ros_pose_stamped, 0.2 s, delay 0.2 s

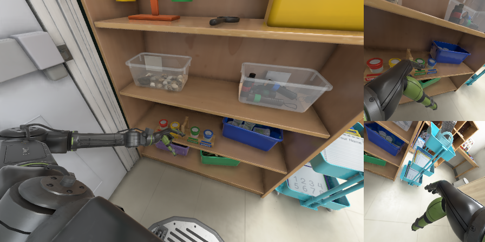R 194 -466 735, 0 0 -100, 99 -14 0, 96, tips 15 -12 123, 21 106 124, 4 106 125, -13 107 122, -28 104 102. L 446 240 482, 17 -77 -62, -99 -15 -8, 96, tips 15 12 123, 24 -104 125, 6 -106 125, -10 -40 66, -21 -39 60. Base. Head 28 43. Camera 92 38 1011, 65 34 -68, 46 -89 0
right_pose: {position: {x: 0.1936, y: -0.4662, z: 0.7353}, orientation: {x: 0.756, y: 0.655, z: 0.002, w: 0.000}}
right_gripper: {position: 0.0960}
right_thumb: {thumb_x: 0.0150, thumb_y: -0.0121, thumb_z: 0.1230}
right_index: {index_x: 0.0211, index_y: 0.1057, index_z: 0.1242}
right_middle: {middle_x: 0.0040, middle_y: 0.1064, middle_z: 0.1253}
right_ring: {ring_x: -0.0125, ring_y: 0.1067, ring_z: 0.1216}
right_little: {little_x: -0.0281, little_y: 0.1044, little_z: 0.1022}
left_pose: {position: {x: 0.4459, y: 0.2400, z: 0.4824}, orientation: {x: 0.670, y: -0.599, z: 0.355, w: 0.257}}
left_gripper: {position: 0.0960}
left_thumb: {thumb_x: 0.0151, thumb_y: 0.0123, thumb_z: 0.1230}
left_index: {index_x: 0.0238, index_y: -0.1045, index_z: 0.1247}
left_middle: {middle_x: 0.0062, middle_y: -0.1064, middle_z: 0.1252}
left_ring: {ring_x: -0.0097, ring_y: -0.0404, ring_z: 0.0662}
left_little: {little_x: -0.0214, little_y: -0.0388, little_z: 0.0597}
base: {forward: 0.0000, left: 0.0000, turn_left: 0.000}
head: {pan: 0.481, tilt: 0.746}

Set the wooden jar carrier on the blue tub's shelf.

finished: true
